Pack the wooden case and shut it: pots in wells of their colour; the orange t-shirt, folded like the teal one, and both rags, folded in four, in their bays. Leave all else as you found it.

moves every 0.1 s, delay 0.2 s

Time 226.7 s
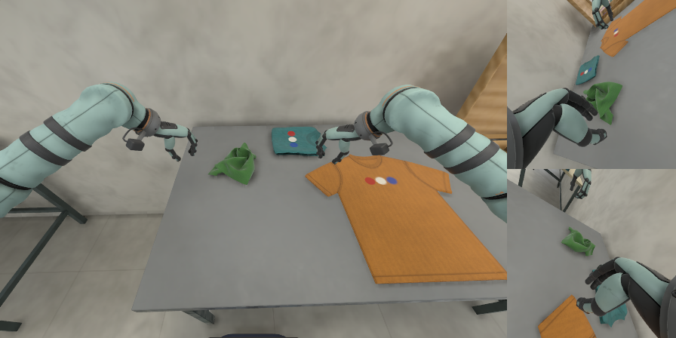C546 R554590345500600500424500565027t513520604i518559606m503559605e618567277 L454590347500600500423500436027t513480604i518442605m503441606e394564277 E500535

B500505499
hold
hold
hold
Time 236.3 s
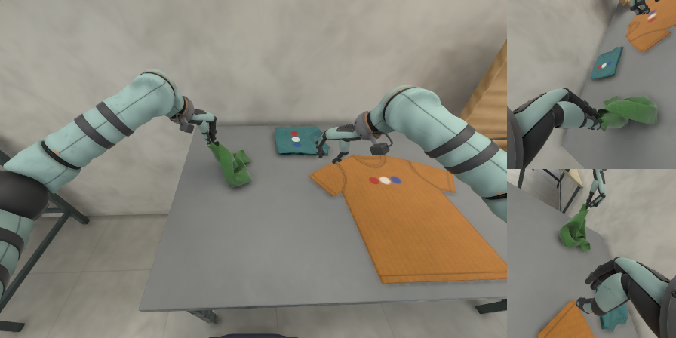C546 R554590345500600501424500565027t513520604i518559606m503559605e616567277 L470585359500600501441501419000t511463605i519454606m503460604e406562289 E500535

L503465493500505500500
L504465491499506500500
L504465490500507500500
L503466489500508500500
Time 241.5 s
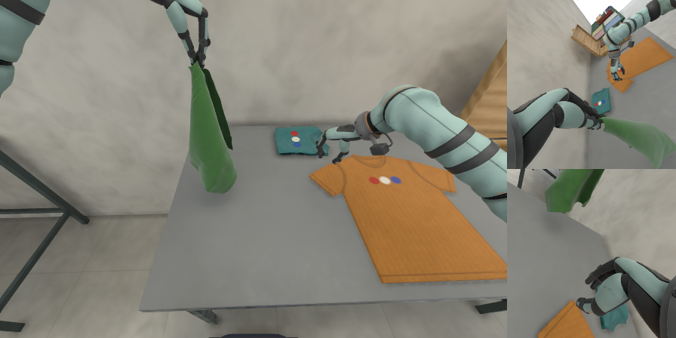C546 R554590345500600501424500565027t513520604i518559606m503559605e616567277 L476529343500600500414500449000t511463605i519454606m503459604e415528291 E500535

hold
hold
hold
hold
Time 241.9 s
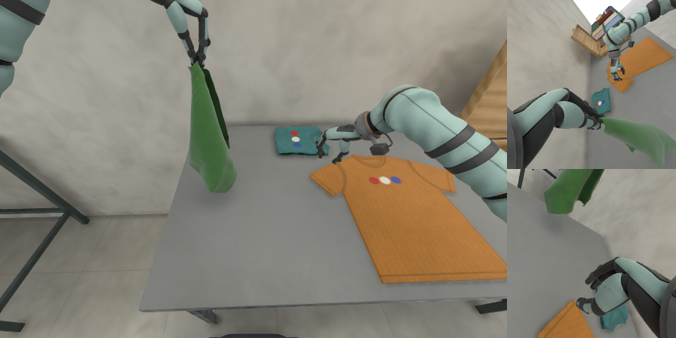C546 R554590345500600501424500565027t513520604i518559606m503559605e616567277 L476529343500600500414500449000t511463605i519454606m503459604e415528291 E500535

hold
hold
hold
hold
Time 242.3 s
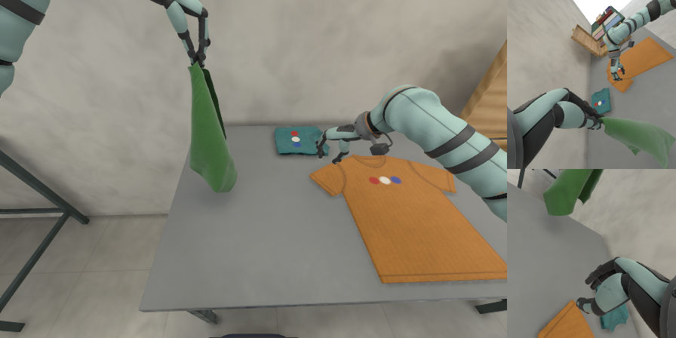C546 R554590345500600501424500565027t513520604i518559606m503559605e616567277 L476529343500600500414500449000t511463605i519454606m503459604e415528291 E500535

hold
hold
hold
hold
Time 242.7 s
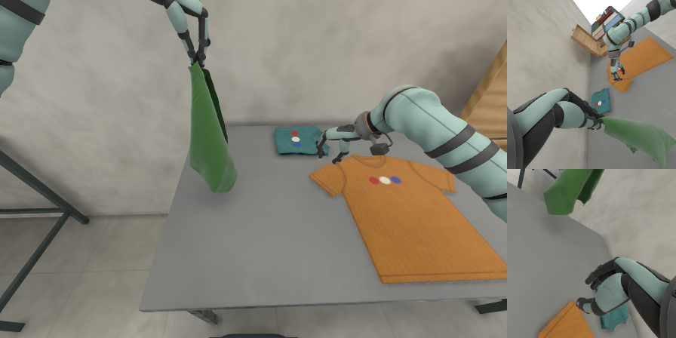C546 R554590345500600501424500565027t513520604i518559606m503559605e616567277 L476528343500600500414500449000t511463605i519454606m503459604e414528291 E500535

hold
hold
hold
hold
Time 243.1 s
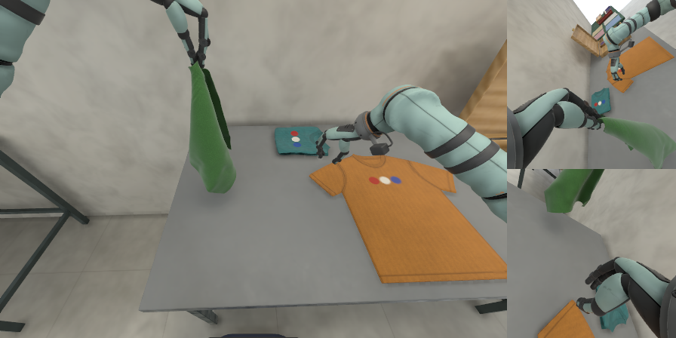C546 R554590345500600501424500565027t513520604i518559606m503559605e616567277 L476529343500600500414500449000t511463605i519454606m503459604e415528291 E500535

hold
hold
R497497499501499502500
R495496500502498504500
R492494501504496507500
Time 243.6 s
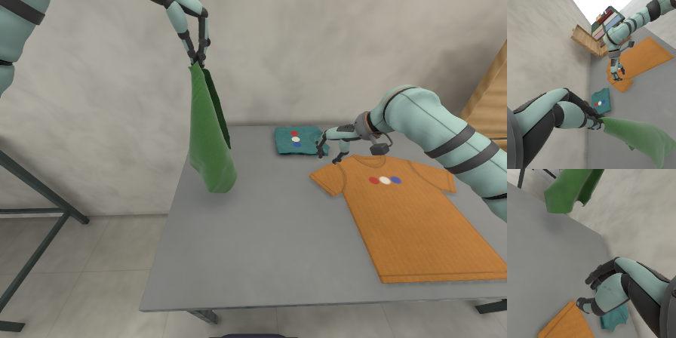C546 R554590345500600501424500565027t513520604i518559606m503559605e616567277 L476529343500600500414500449000t511463605i519454606m503459604e415528291 E500535

R488493501505493509500
R486492501506492511500
R486492502507493512500
R486491502507493512500
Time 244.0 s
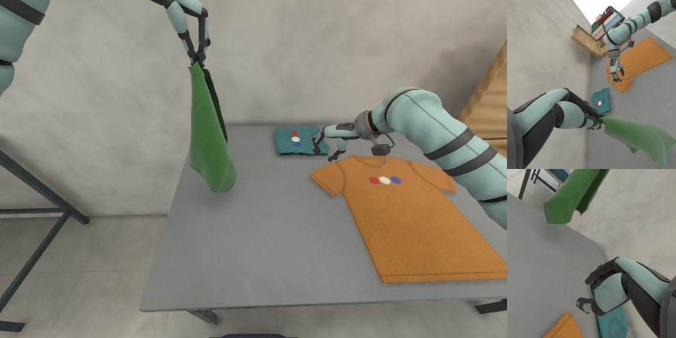C546 R550588346490599505421489560027t513520604i518559606m503559605e616570277 L476528343500600500414500449000t511463605i519454606m503459604e414528291 E500535

R485492502506493512500
R485492502506492512500
R485492502507492512500
R486492503507493512500
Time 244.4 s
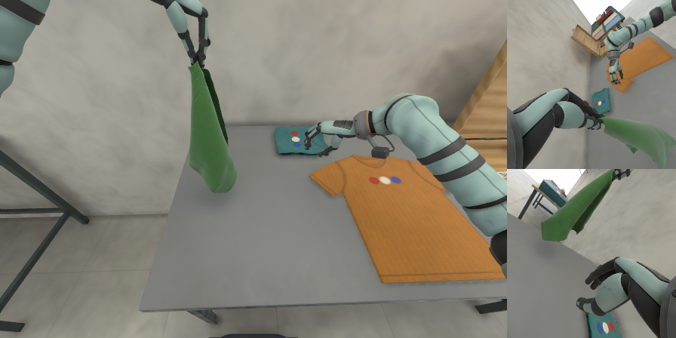C546 R543584348471595512418469549027t513520604i518559606m503559605e613577276 L476528343500600500414500449000t511463605i519454606m503459604e414528291 E500535

R486492503506493512500
R485492502506492512500
R485492502507492512500
R486493502507493512500
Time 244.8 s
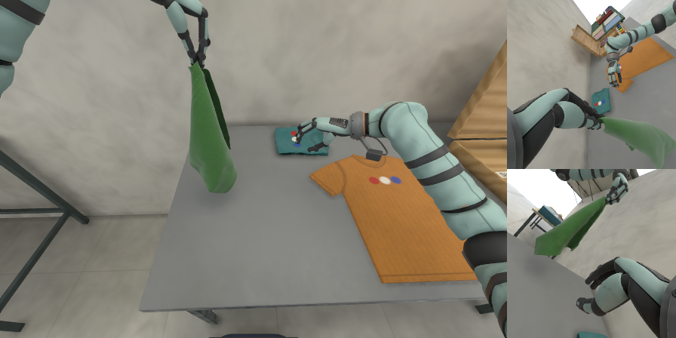C546 R536581350452586516421449535027t513520604i518559606m503559605e607584277 L476528343500600500414500449000t511463605i519454606m503459604e415528291 E500535

R487494502506494511500
R490495501504495508500
R493496500502497505500
hold
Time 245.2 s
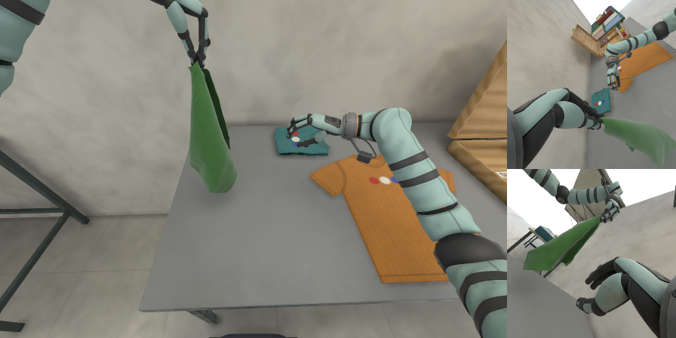C546 R529578351435574518429433521027t513520604i518559606m503559605e600591279 L476529343500600500414500449000t511463605i519454606m503459604e415528291 E500535

R499498499501500501500
hold
hold
R498498499498500500500t500496501i500503500m500503500
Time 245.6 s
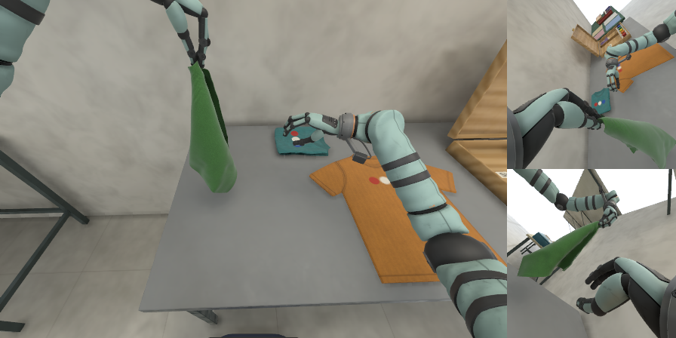C546 R528577351431571518432429517027t513520604i518559606m503559605e597592280 L476528343500600500414500449000t511463605i519454606m503459604e415528291 E500535

R496498500495501500500t500491501i500509500m500509500
R494498501492503501500m500508500
R491498501489504502500t500494500
R490497501487504502500
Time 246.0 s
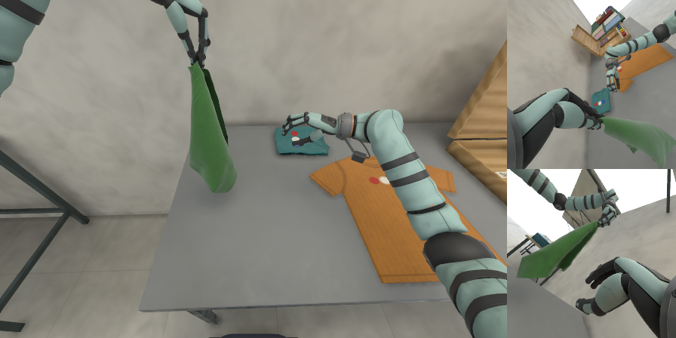C546 R527577351431571515432430520033t513517605i518562606m503562605e597591280 L476528343500600500414500449000t511463605i519454606m503459604e415528291 E500535

R489498501486504502500
R489498502486505502500
R490497502487505502500
R490498501487505502500
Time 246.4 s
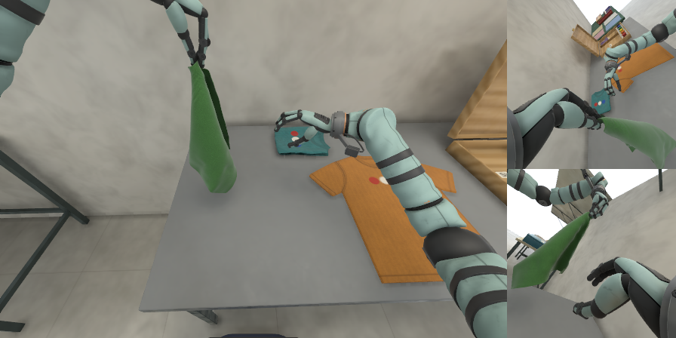C546 R523577352430571506435434538044t513511605i518568606m503567605e597590282 L476528343500600500414500449000t511463605i519454606m503459604e415528291 E500535

R490498501486505502500
R490498502486505502500
R489499501486504502500
R489498501486504502500
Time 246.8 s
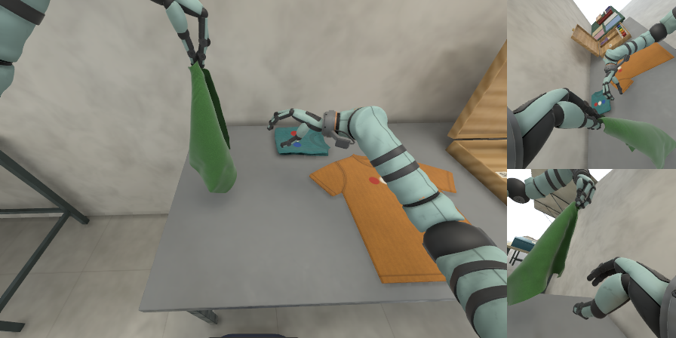C546 R518577353428570497440441554044t513511605i518568606m503567605e596587284 L476529343500600500414500449000t511463605i519454606m503459604e415528291 E500535

R490498502487505502500
R490498501487505502500
R489498501486505502500
R490498501486505503500
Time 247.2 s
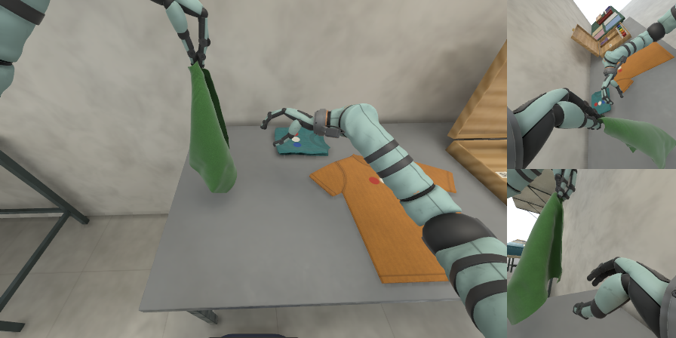C546 R513577354426565486447454571044t513511605i518568606m503567605e595584286 L476529343500600500414500449000t511463605i519454606m503459604e415528291 E500535

R490499501487505503500
R489499501487504502500
R489498501486504502500
R490498501486505502500
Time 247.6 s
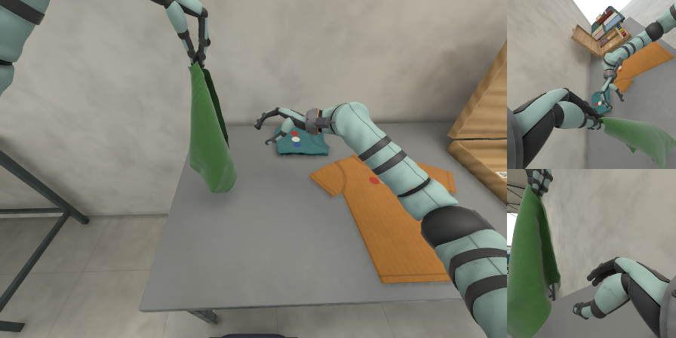C546 R508577355422559478454469583044t513511605i518568606m503568605e594581288 L476528343500600500414500449000t511463605i519454606m503459604e415528291 E500535

R490499501487505502500
R490498501487504502500
R491498501488504502500
R494498500491504501500
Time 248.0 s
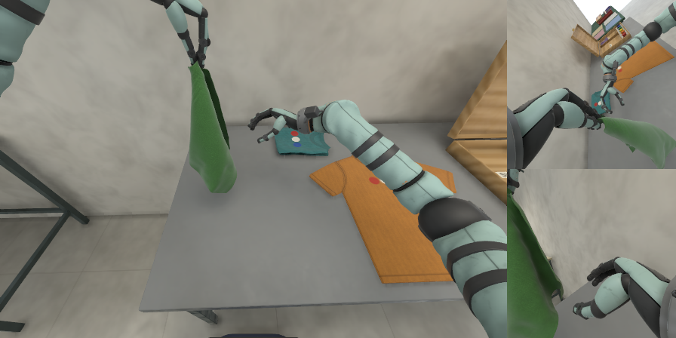C546 R504576356419551472460487591044t513511605i518568606m503568605e592578290 L476529343500600500414500449000t511463605i519454606m503459604e415528291 E500535

R496499499494502500500
hold
hold
hold
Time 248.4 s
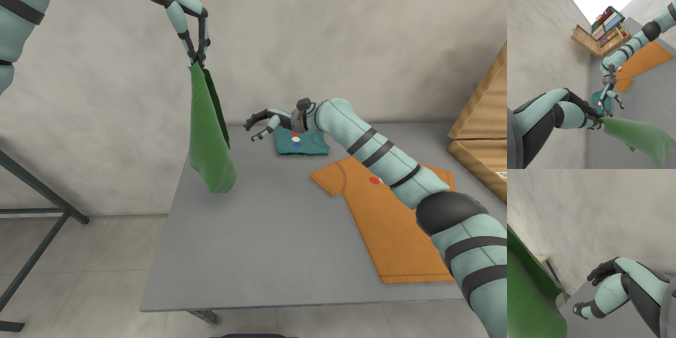C546 R500576356417545469465500594044t513511605i518568606m503567605e590576292 L476529343500600500414500449000t511463605i519454606m503459604e415528291 E500535

R498499498500502501500
R495500496500505501500
R493501494500508501500
R491501493500511501500
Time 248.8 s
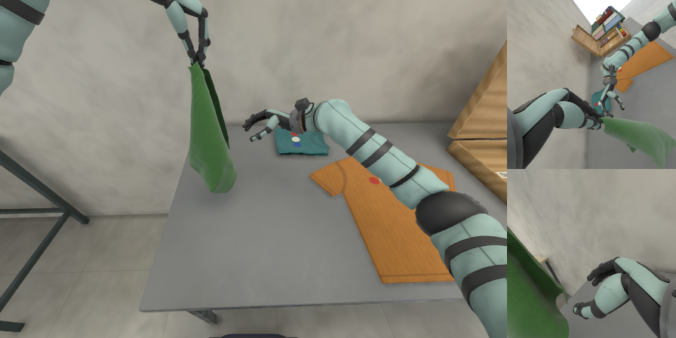C546 R500576356416545469466500594044t513511605i518568606m503568605e590576292 L476529343500600500414500449000t511463605i519454606m503459604e415528291 E500535

R490502492500512501500
R489502492500513501500
R487503492500512501500
R486503493500510502500
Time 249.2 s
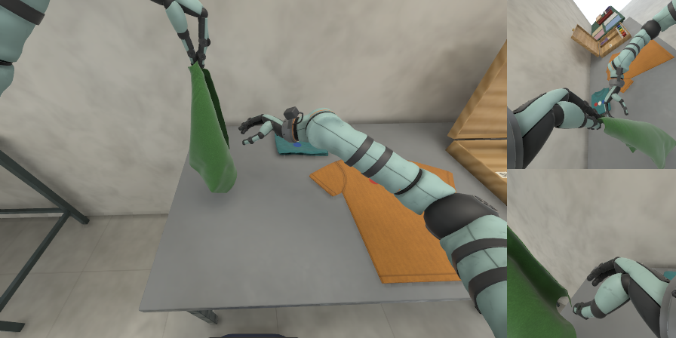C546 R495578354411543485483500599044t513511605i518568606m503568605e593576291 L476528343500600500414500449000t511463605i519454606m503459604e415528291 E500535

R485502495500506501500
R485502497
R486503498
R487502498
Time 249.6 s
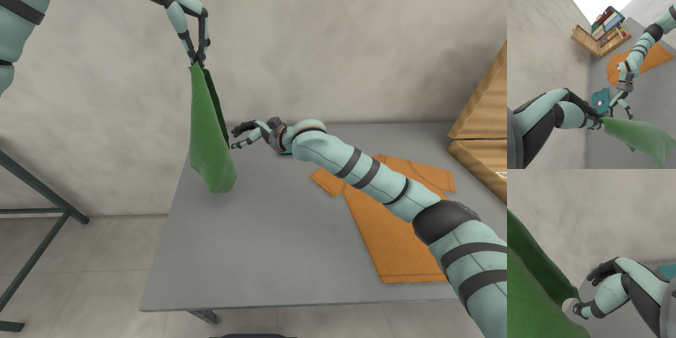C546 R490579352409542495495500600044t513511605i518568606m503568605e590580290 L476529343500600500414500449000t511463605i519454606m503459604e415528291 E500535

R489501497
R492501498
R495500498
hold
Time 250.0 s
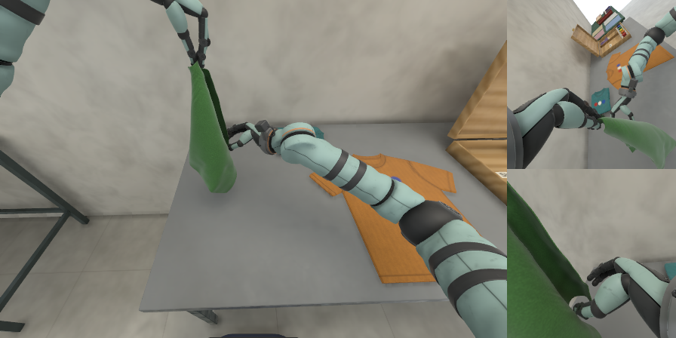C546 R484581351409542495495500600044t513511605i518568606m503568605e585582291 L476529343500600500414500449000t511463605i519454606m503459604e415528291 E500535

R501498499
hold
hold
hold
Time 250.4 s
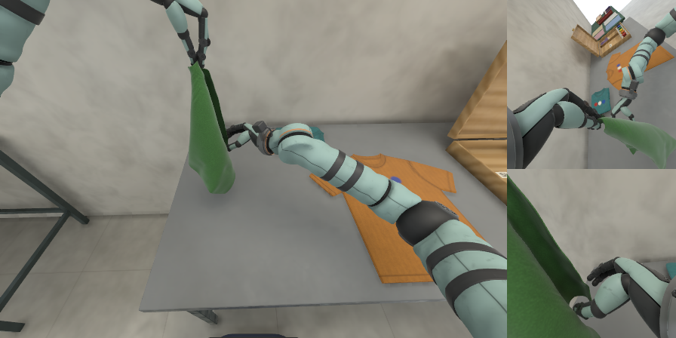C546 R483581351409542495495500600044t513511605i518568606m503568605e584583291 L476529343500600500414500449000t511463605i519454606m503459604e415528291 E500535

hold
Rt500501500
R500497499t500506500i500495500m500495500
R500496499
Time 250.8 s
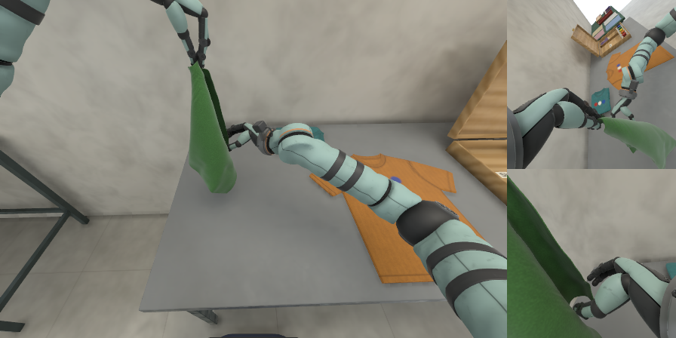C546 R483581351409542495495500600044t513511605i518568606m503568605e584583291 L476529343500600500414500449000t511463605i519454606m503459604e415528291 E500535

R500495498i500495500m500495500
R500495498t500505500i500494500m500495500
R501495499t500504500i500494500m500495500
R501495499t500504500i500494500m500495500
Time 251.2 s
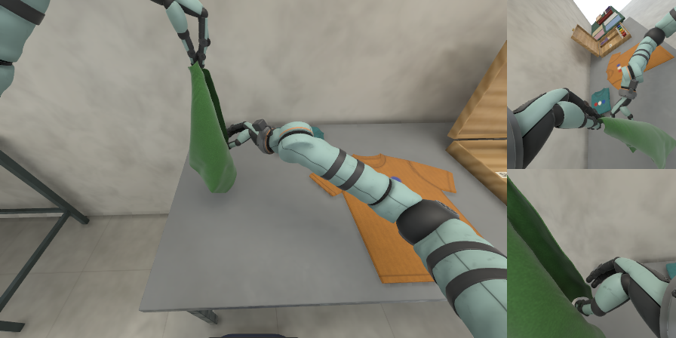C546 R483580351409542495495500600035t513516605i518563606m503563605e584582291 L476529343500600500414500449000t511463605i519454606m503459604e415528291 E500535

R500496499t500505500i500494500m500495500
Rt500505500i500494500m500495500
R500498498t500505500i500494500m500495500
Rt500505500i500493500m500495500
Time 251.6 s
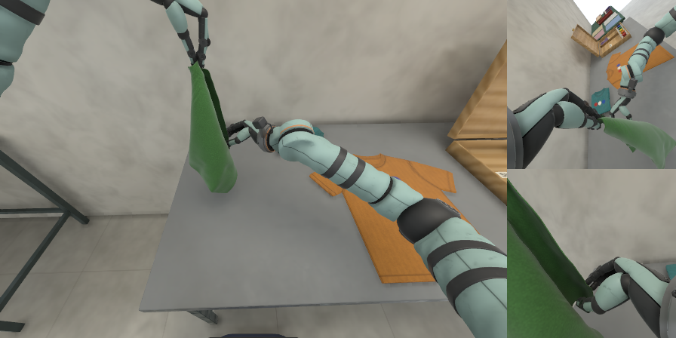C546 R483579351409542495495500600022t513521605i518556606m503556605e584581292 L476529343500600500414500449000t511463605i519454606m503459604e415528291 E500535

Rt500505500i500493500m500495500
Rt500505500i500493500m500495500
Rt500505500i500493499m500495500
Rt500506500i500493499m500495500
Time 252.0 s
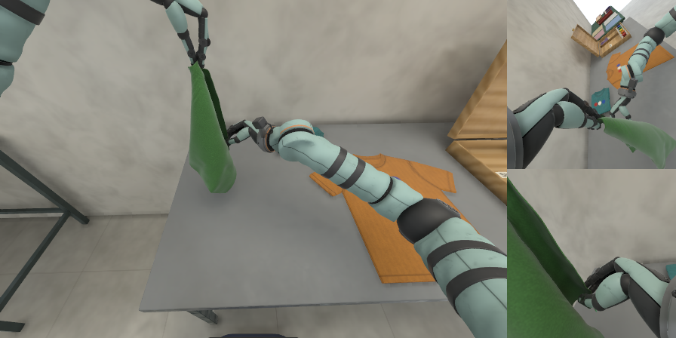C546 R483579351409542496495500600010t513527605i518548606m503551605e584582292 L476529343500600500414500449000t511463605i519454606m503459604e415528291 E500535

Rt500506500i500494499m500495500
Rt500506500i500495499m500495500
Rt500507500m500495500
Rt500505499m500494499
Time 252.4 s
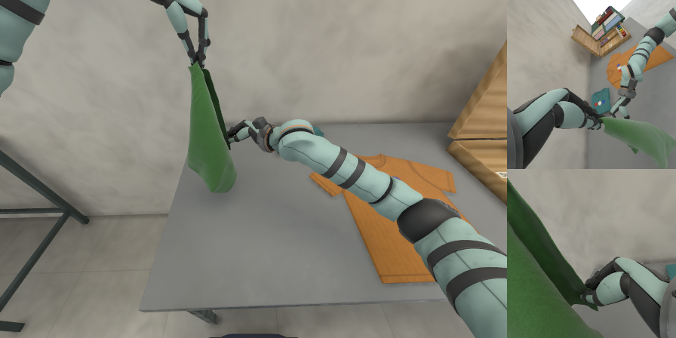C546 R483579351409542495495500600000t513531605i518542606m503545606e584582292 L476529343500600500414500449000t511463605i519454606m503459604e415528291 E500535

Rt500507498m500497499
Rt500513496i498492497m500495497
Rt501518495i498490496m501494497
Rt501519494i498489495
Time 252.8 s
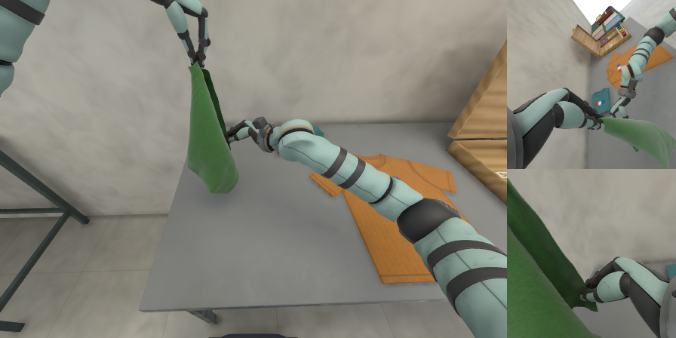C546 R483579351409542495495500600000t513531606i519542605m503543607e584582292 L476529343500600500414500449000t511463605i519454606m503459604e415528291 E500535

hold
Rm500492496
hold
Ri497490496
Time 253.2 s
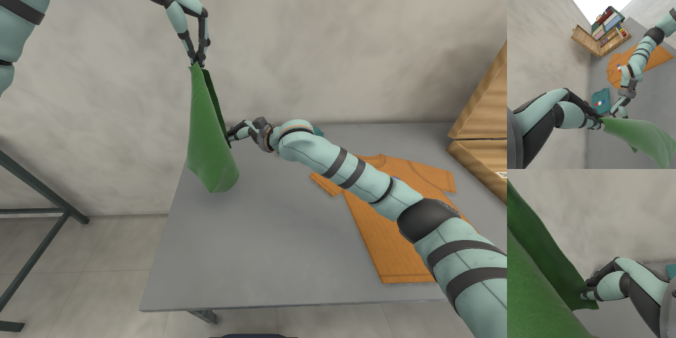C546 R483579351409542495495500600000t514533606i519541605m504544607e584582292 L476529343500600500414500449000t511463605i519454606m503459604e415528291 E500535

hold
hold
hold
hold
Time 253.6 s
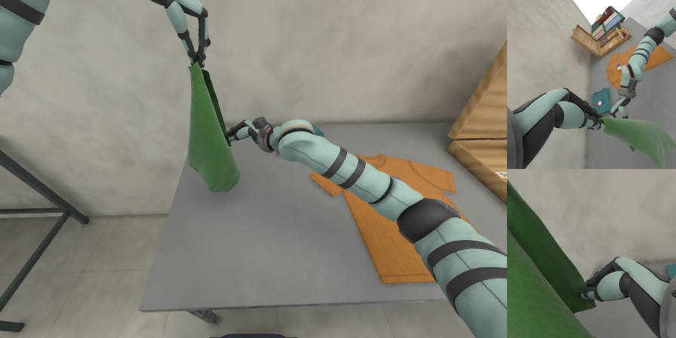C546 R483579351409542495495500600000t512534606i518541605m503541606e584582292 L476529343500600500414500449000t511463605i519454606m503459604e415528291 E500535

hold
hold
hold
hold
